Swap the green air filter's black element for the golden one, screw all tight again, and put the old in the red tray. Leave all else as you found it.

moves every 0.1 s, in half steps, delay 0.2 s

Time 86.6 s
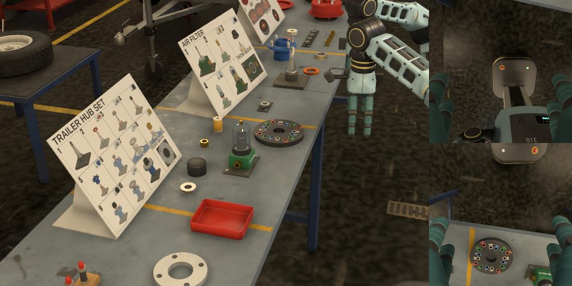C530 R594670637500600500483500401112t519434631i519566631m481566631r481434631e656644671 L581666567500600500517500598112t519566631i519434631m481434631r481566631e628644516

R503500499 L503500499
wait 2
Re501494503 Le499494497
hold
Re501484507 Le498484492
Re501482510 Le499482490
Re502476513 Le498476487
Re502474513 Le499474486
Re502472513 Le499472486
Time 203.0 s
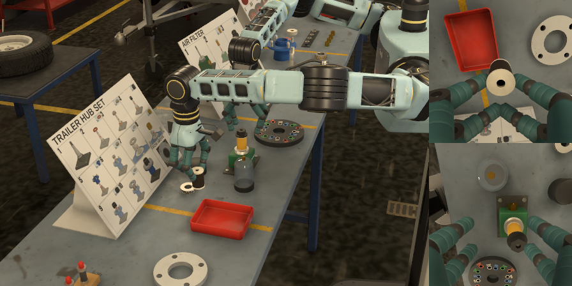C530 R512685598501600500403501526058t518463631i519538631m481537631r481463631e555613660 L476678532500600500452500412022t518519631i519481630m481495625r481505625e547615503

R497500457499378502500e491524458 Li503536480
R497498457500376500500e493522455 Li503536480
R497498457500376500500e494524453 Li503536480
R496502459500376500500e497526457 Li503536480
R498506462499378502500e496524461 Li503536480
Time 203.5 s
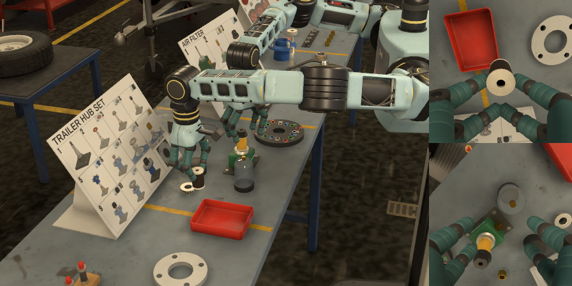C530 R510685588501600500418501443058t518463631i519538631m481537631r481463631e553618652 L476678532500600500452500412022t518519631i519481630m481495625r481505625e547615503

R499510472499392502500e496526470 Li503536480
R501512482499412502500e497520480 Li503536480
R502512492500440500500e500516488 Li503536480
R503508499500466500500e499508493 Li503536480
Li503536480
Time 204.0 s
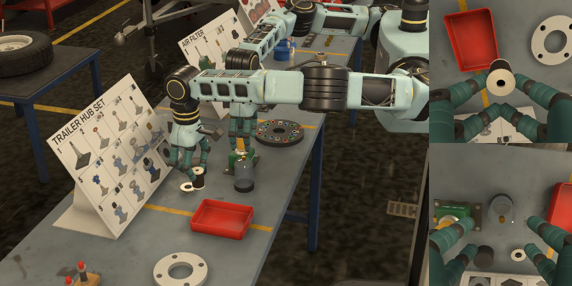C530 R509687582500600501480501402058t518463631i519538631m481537631r481463631e553623645 L476678532500600500452500412022t518519631i519481630m481495625r481505625e547615503

Li503536480
Li503536480
Li503536480
Li503536480
Li503536480
R502510501 Li503536480
R502530501500502500500 Li503536480
R502552501 Li503536480
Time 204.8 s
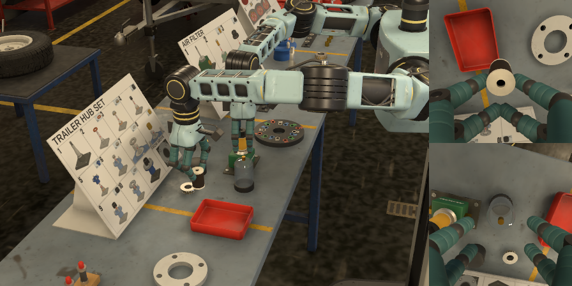C530 R509688582500600501490501401058t518463631i519538631m481537631r481463631e552624645 L476678532500600500452500412022t518519631i519481630m481495625r481505625e547615503

R503566502499504502500 Li503536480
R503572502 Li503536480
R503570502 Li503536480
R503564502 Li503536480
R503554502e500526488 Li503536480
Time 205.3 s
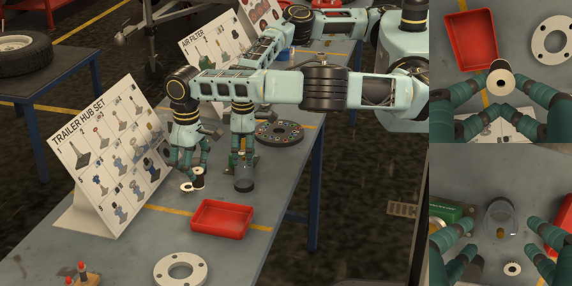C530 R509699582500600501488501401058t518463631i519538631m481537631r481463631e552629644 L476678532500600500452500412022t518519631i519481630m481495625r481505625e547615503

R503540502500500500500t500512500i500488500m500488500r500512500 Li503536480
R503526502 Li503536480
Rt500512500i500488500m500488500r500512500 Li503536480
Rt500503499i500495499m500495499r500506499 Li503536480
Rt500511497i500483495m500482495r500518495 Li503536480
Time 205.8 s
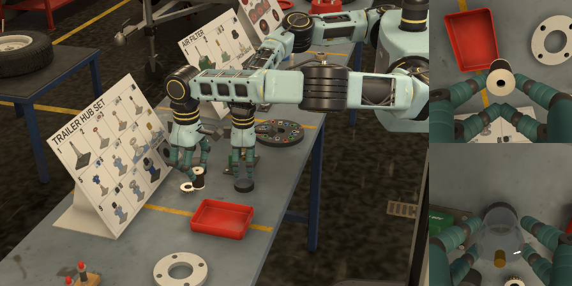C530 R509709582500600501488501401039t518473631i519529631m481528631r481472632e552634643 L476678532500600500452500412022t518519631i519481630m481495625r481505625e547615503

Rt500519493i500472489m500471488r500529488 Li503536480
Rt500521492i500469487m500467486r500532486 Li503536480
Rr500532486 Li503536480
R503496502500498500500i500469486m500467485r500532485 Li503536480
R503478502500490500500t500520493i500468486 Li503536480
R503458502500474500500i500467485m500466484r500533484 Li503536480
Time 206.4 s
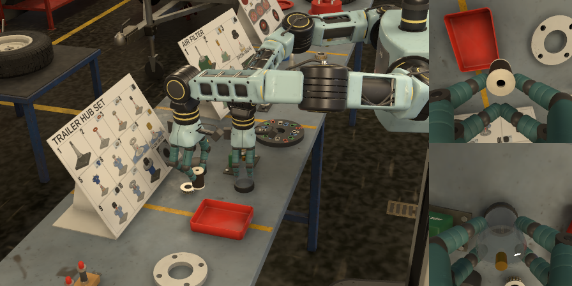C530 R509709582500600501488501401031t519477630i519525630m481525631r481476631e552634643 L476678532500600500452500412022t518519631i519481630m481495625r481505625e547615503

R502430501500442500500t499521492m500465484r500534484 Li503536480
R502408501500412500500t499521492i500466484m500465483r500534483 Li503536480
R503396504500390500500i500465483m500464482r500535482e504456509 Li503536480
R503392506500380500500e505452507 Li503536480
R504398514500376500500 Li503536480
